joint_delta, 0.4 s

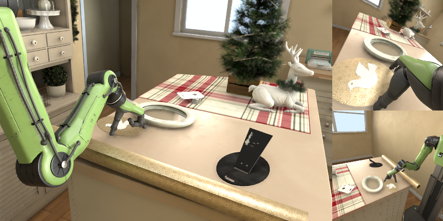R joints -3 17 123 -85 42, 451 -255 10, 8 11 -99, 84 -54 0, 73, tips 19 -13 123, 15 106 123, 6 44 74, -10 40 66. Torso joints 823. Camera -283 -699 443, 85 36 -39, 41 -91 5

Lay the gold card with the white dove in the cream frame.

R509444477560525485t500504501i501498501m500500500r500500500
